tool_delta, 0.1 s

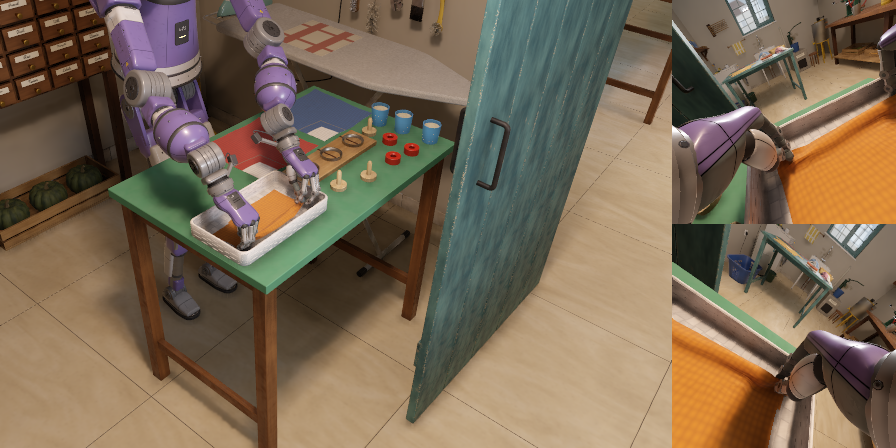R -170 1019 1237, 0 100 0, 78 -1 -62, 0, tips 16 41 124, 21 53 126, 3 48 124, -13 52 122. L -48 1020 1419, -3 97 -24, -78 12 61, 0, tips 14 -59 117, 22 -47 121, 4 -65 124, -12 -60 122. Base. Camera 1853, 3 61 79, 100 -5 0

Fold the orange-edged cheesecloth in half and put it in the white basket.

R500500500500500500527t499483500i500517500m501521501r500517501 L500500500500500500523t502533507i500480504m500496501r500491500 B500500500
